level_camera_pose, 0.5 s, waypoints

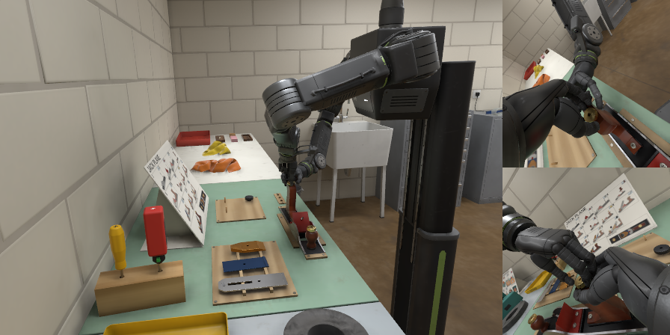R 133 376 1143, -10 21 -97, -99 -1 11, 19, tips 12 17 104, 12 62 106, 5 35 62, -8 34 55, -18 33 49. L 133 369 1135, 0 100 -1, -10 -1 -99, 31, tips 13 -17 104, 20 -61 105, 5 -60 105, -9 -34 54, -18 -33 49. Base. Camera 1357, -1 27 96, 100 3 0
R533594536490521403401499511019t500500500i500500500m500500500r500500500l500500500 L533592534500600499490499401031t500500500i500500500m500500500r500500500l500500500 B500500500

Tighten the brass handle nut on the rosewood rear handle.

R532594535531521407405500469019t500499500m499502506l500500501 L533592534500600499532499405032t501500500m500498500r500500501
